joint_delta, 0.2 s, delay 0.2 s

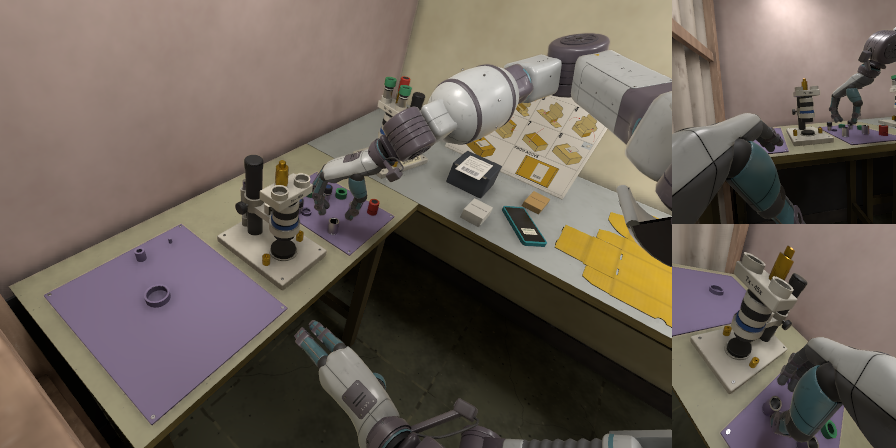R joints 114 76 -105 129 42 -55 65, 613 -308 73, 0 -1 -100, 100 9 0, 43, tips 21 26 153, 34 90 155, 9 90 154. L joints 1 12 -12 141 28 -43 10, 458 18 31, 32 -60 -73, -89 9 -46, 119, tips 21 14 152, 30 -130 154, 6 -130 154. Torso joints 419. Base. Camera 402 366 636, 22 -72 -65, -91 -39 13

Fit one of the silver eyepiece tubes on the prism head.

R495499500498494502504499t500500500i500500500m500500500 L500500500500500501500500t500500500i500500500m500500500 B500500500
